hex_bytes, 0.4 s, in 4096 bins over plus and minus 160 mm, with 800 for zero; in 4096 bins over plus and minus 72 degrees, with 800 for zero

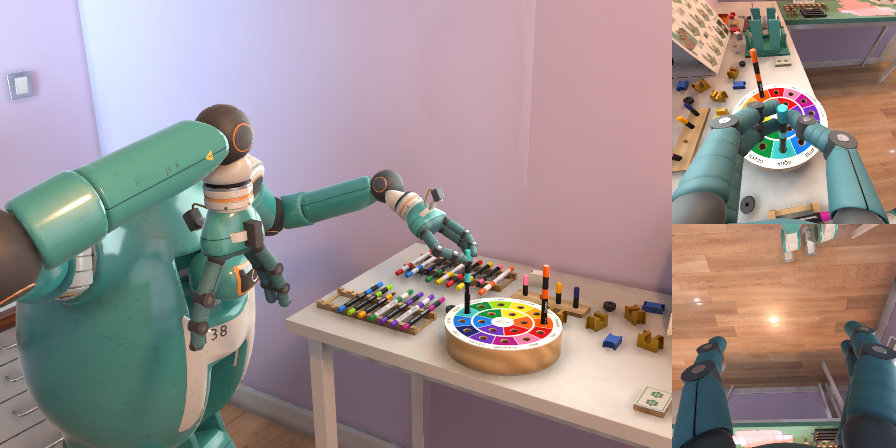R -144 430 893, 0 100 0, 60 0 80, 126, tips 0 -75 146, 12 74 147, -12 74 147. L 231 586 1442, 62 47 -63, -73 3 -69, 4, tips 0 10 145, 12 -11 147, -12 -11 146. Base. Camera 764, -2 33 94, 100 5 0

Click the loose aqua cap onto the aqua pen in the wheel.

80080080080080080000080080080080080080080080080079980882A800800800FFF800800800800800800800800800800800800
